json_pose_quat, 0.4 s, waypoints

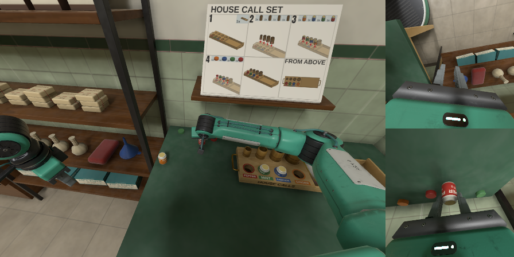R 683 -138 884, 55 -8 -83, 14 99 1, 37. L 438 340 999, 13 -1 -99, 59 81 7, 24. Base. Head -8 40. Camera 139 -11 1415, 76 -11 -65, -14 -99 0
{"right": {"position": [0.683, -0.138, 0.884], "rotation": [0.289, 0.070, 0.955, -0.018], "gripper": 0.037}, "left": {"position": [0.438, 0.340, 0.999], "rotation": [0.065, 0.310, 0.949, 0.014], "gripper": 0.024}, "base": [0.000, 0.000, 0.000], "head": [-0.139, 0.698]}

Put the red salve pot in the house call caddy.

{"right": {"position": [0.543, -0.213, 0.916], "rotation": [0.284, 0.095, 0.954, -0.024], "gripper": 0.034}, "left": {"position": [0.439, 0.340, 0.999], "rotation": [0.064, 0.310, 0.949, 0.014]}}
